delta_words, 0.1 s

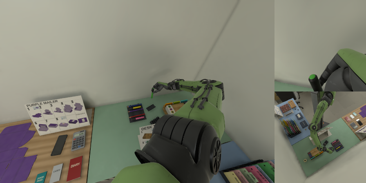R 142 581 569, -72 65 -25, -33 0 95, 5, tips 15 33 124, 15 60 126, 6 45 62, -10 43 56. Base. Head -49 46. Camera 853, 0 72 70, 100 0 0

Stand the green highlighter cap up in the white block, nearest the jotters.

R right 0 tipaway 0 close 5t500509497i501492497m500500500r500500500 B500500440
